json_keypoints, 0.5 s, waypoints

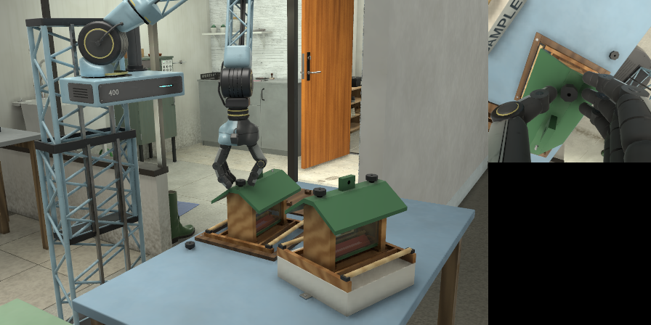R 546 96 200, 0 0 -100, -85 -52 0, 41, tips 0 -33 176, 30 29 178, 0 31 178, -30 29 178. Base. Camera 1483 -933 609, -64 72 -25, 75 66 -3
{"arm": {"points": [545.8, 96.0, 319.6, 572.2, 111.8, 199.7, 520.4, 80.2, 199.5], "thumb": [0.0, -33.2, 175.6], "index": [30.3, 29.2, 177.9], "middle": [0.0, 30.7, 178.3], "ring": [-30.3, 28.9, 177.9]}, "base": [0.0, 0.0, 0.000]}

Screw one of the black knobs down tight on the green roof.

{"arm": {"points": [546.6, 94.9, 320.4, 550.3, 123.8, 200.5, 543.8, 66.3, 200.4], "thumb": [0.0, -31.6, 175.7], "index": [30.3, 29.7, 177.9], "middle": [0.0, 29.5, 178.3], "ring": [-30.3, 29.6, 177.6]}, "base": [0.2, 0.0, 0.000]}
